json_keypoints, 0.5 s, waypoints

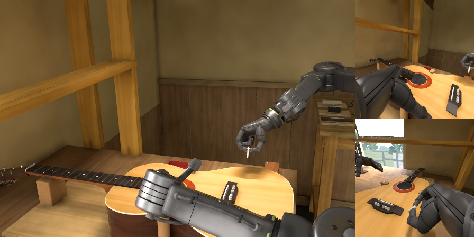R 506 -7 1064, 3 61 -79, 99 7 10, 0, tips 15 29 90, 16 45 92, 6 37 56, -8 35 50, -18 34 45. L 597 269 1075, -25 -68 -69, -87 48 -15, 81, tips 13 10 103, 18 -89 104, 3 -90 105, -11 -90 102, -24 -88 86. Base. Camera 318 904 1479, 38 -87 -32, -92 -39 -4
{"right": {"points": [502.4, -80.5, 1158.9, 496.5, -7.5, 1063.2, 516.4, -6.1, 1065.2], "thumb": [15.3, 29.1, 90.2], "index": [15.6, 45.4, 91.7], "middle": [5.7, 37.5, 56.0], "ring": [-8.2, 35.2, 49.9], "little": [-17.8, 34.3, 45.3]}, "left": {"points": [627.7, 351.4, 1157.6, 553.7, 293.4, 1067.5, 640.8, 245.5, 1083.1], "thumb": [12.7, 10.3, 103.3], "index": [17.7, -89.0, 104.3], "middle": [3.3, -89.5, 105.3], "ring": [-10.6, -90.1, 102.1], "little": [-23.6, -87.9, 85.7]}, "base": [0.0, 0.0, 0.000]}

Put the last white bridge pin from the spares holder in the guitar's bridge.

{"right": {"points": [506.3, 72.4, 1162.5, 507.9, 99.9, 1045.2, 527.7, 101.3, 1047.6], "thumb": [15.5, 32.3, 88.5], "index": [16.3, 41.9, 89.9], "ring": [-8.4, 34.0, 50.1], "little": [-17.0, 33.5, 46.2]}, "left": {"points": [627.9, 352.8, 1157.1, 553.4, 294.4, 1067.9, 640.8, 246.9, 1082.7]}, "base": [-0.1, 0.0, 0.000]}
